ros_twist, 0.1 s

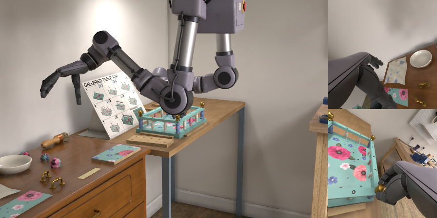R 243 -366 109, 0 0 -100, -67 -74 0, 18, tips 14 30 124, 22 63 126, 5 63 125, -12 42 56, -28 40 51. L 466 288 316, 12 34 -93, -88 -40 -26, 96, tips 15 12 123, 26 -105 124, 5 -106 125, -16 -106 122, -40 -102 103. Base. Camera -279 1528 604, 29 -93 -23, -96 -29 -1

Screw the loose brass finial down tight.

right_twist: {linear: {x: 0.000, y: 0.000, z: 0.000}, angular: {x: 0.00, y: 0.00, z: 0.00}}
right_gripper: {position: 0.019}
right_thumb: {thumb_x: 0.000, thumb_y: -0.021, thumb_z: 0.000}
right_index: {index_x: 0.000, index_y: 0.022, index_z: 0.001}
right_middle: {middle_x: 0.000, middle_y: 0.021, middle_z: 0.001}
right_ring: {ring_x: 0.000, ring_y: 0.000, ring_z: 0.000}
right_little: {little_x: 0.000, little_y: 0.000, little_z: 0.000}
left_twist: {linear: {x: 0.000, y: 0.000, z: 0.000}, angular: {x: 0.00, y: 0.00, z: 0.00}}
left_gripper: {position: 0.096}
left_thumb: {thumb_x: 0.000, thumb_y: 0.000, thumb_z: 0.000}
left_index: {index_x: 0.000, index_y: 0.000, index_z: 0.000}
left_middle: {middle_x: 0.000, middle_y: 0.000, middle_z: 0.000}
left_ring: {ring_x: 0.000, ring_y: 0.000, ring_z: 0.000}
left_little: {little_x: 0.000, little_y: 0.000, little_z: 0.000}
cmd_vel: {linear: {x: 0.000, y: 0.000}, angular: {z: 0.00}}
